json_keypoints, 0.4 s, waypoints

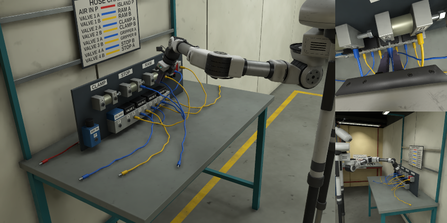R 916 51 204, 50 -1 -87, -1 -100 0, 12. Base. Camera -63 1389 769, 52 -75 -41, -83 -56 -4
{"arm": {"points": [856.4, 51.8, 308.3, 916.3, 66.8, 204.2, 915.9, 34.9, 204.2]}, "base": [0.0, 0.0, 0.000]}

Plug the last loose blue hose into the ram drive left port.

{"arm": {"points": [865.0, 52.0, 308.2, 925.0, 60.2, 204.1, 924.5, 40.2, 204.2]}}
